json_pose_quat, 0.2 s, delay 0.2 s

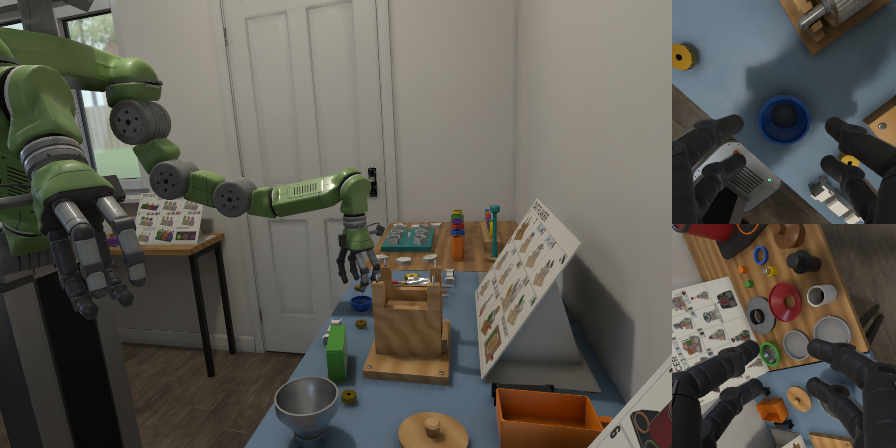R 509 -430 325, 52 -27 -81, -71 39 -59, 38, tips 18 -27 147, 18 27 146, -18 27 146, -18 -27 146. L 622 252 79, 0 0 -100, 70 -71 1, 66, tips 18 41 146, 18 -41 146, -18 -41 146, -18 41 146. Base. Camera 847 -766 466, -26 94 -21, 97 24 -8
{"right": {"position": [0.509, -0.430, 0.325], "rotation": [0.160, -0.487, 0.817, -0.263], "gripper": 0.038, "thumb": [0.018, -0.027, 0.147], "index": [0.018, 0.027, 0.146], "middle": [-0.018, 0.027, 0.146], "ring": [-0.018, -0.027, 0.146]}, "left": {"position": [0.622, 0.252, 0.079], "rotation": [0.002, 0.924, 0.381, 0.002], "gripper": 0.066, "thumb": [0.018, 0.041, 0.146], "index": [0.018, -0.041, 0.146], "middle": [-0.018, -0.041, 0.146], "ring": [-0.018, 0.041, 0.146]}, "base": [0.000, 0.000, 0.000]}

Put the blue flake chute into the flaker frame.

{"left": {"position": [0.623, 0.253, 0.063]}}
